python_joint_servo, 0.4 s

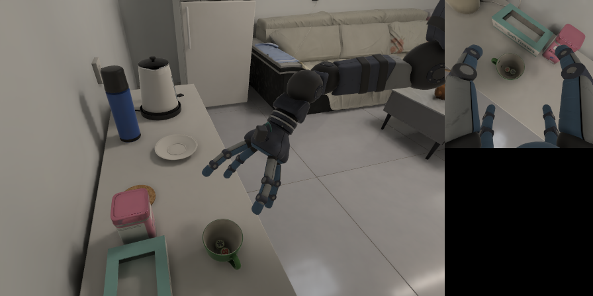R joints 101 -2 90 -52 -44 119, 127 -396 144, 47 -51 -72, -88 -30 -37, 150, tips 0 -86 147, 86 0 147, 0 86 147, -86 0 147. Torso joints 580. Base. Camera 474 -435 522, -79 0 -61, -1 100 1
arm.servo_j([1.758, -0.031, 1.563, -0.902, -0.773, 2.081])
arm.gripper.move(0.150)
arm.move_thumb(0.000, -0.086, 0.147)
arm.move_index(0.086, 0.000, 0.147)
arm.move_middle(0.000, 0.086, 0.147)
arm.move_ring(-0.086, 0.000, 0.147)
torso.move(0.580)
base.move(0.000, 0.000, 0.000)

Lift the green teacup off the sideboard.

arm.servo_j([1.761, -0.031, 1.589, -0.926, -0.790, 2.110])
torso.move(0.557)
